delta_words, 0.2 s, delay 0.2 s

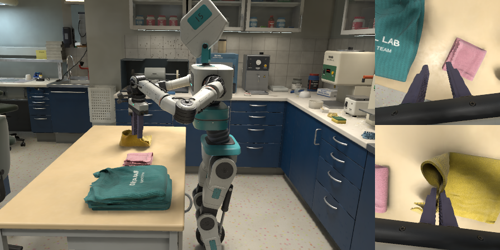R -317 546 1807, 0 100 -7, -7 7 100, 7. L -234 440 1438, -5 100 8, -53 -9 84, 39. Base. Camera 1442, 0 26 97, 100 -2 0

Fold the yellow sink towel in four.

R left 2 up 13 away 41 tipnear 5 tipright 1 close 2 L right 0 B500500500
